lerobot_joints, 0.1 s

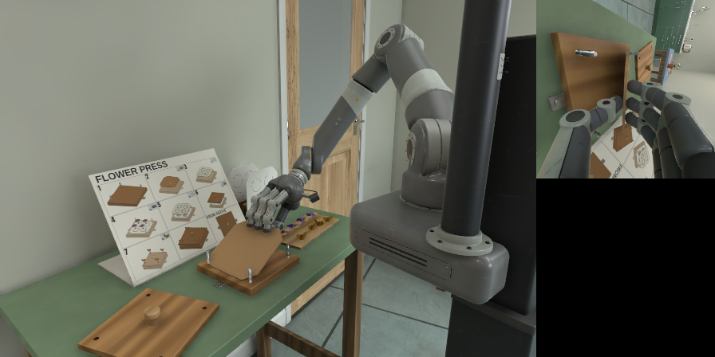R joints 43 52 41 120 17 56 -155, 445 176 899, -21 84 -50, -12 48 87, 2, tips 0 -15 175, 30 10 177, 0 10 177, -30 10 177. Torso joints 753. Base. Camera -293 671 1279, 79 -55 -27, -58 -81 -3
{"j1.pos": 42.7, "j2.pos": 52.2, "j3.pos": 40.5, "j4.pos": 119.9, "j5.pos": 17.2, "j6.pos": 55.9, "j7.pos": -155.0, "grip.pos": 1, "thumb_x.pos": 0.0, "thumb_y.pos": -15.0, "thumb_z.pos": 175.2, "index_x.pos": 30.3, "index_y.pos": 10.5, "index_z.pos": 177.5, "middle_x.pos": 0.0, "middle_y.pos": 10.4, "middle_z.pos": 177.5, "ring_x.pos": -30.3, "ring_y.pos": 10.4, "ring_z.pos": 177.4, "t1.pos": 752.7, "forward.pos": 0.0, "left.pos": 0.0, "turn_left.pos": 0.0}

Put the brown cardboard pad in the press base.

{"j1.pos": 42.8, "j2.pos": 55.1, "j3.pos": 39.2, "j4.pos": 118.6, "j5.pos": 15.6, "j6.pos": 55.1, "j7.pos": -155.4, "grip.pos": 5, "thumb_x.pos": 0.0, "thumb_y.pos": -15.9, "thumb_z.pos": 175.0, "index_x.pos": 30.3, "index_y.pos": 13.6, "index_z.pos": 177.4, "middle_x.pos": 0.0, "middle_y.pos": 13.6, "middle_z.pos": 177.4, "ring_x.pos": -30.3, "ring_y.pos": 13.5, "ring_z.pos": 177.4, "t1.pos": 753.2, "forward.pos": -0.1, "left.pos": 0.0, "turn_left.pos": 0.0}
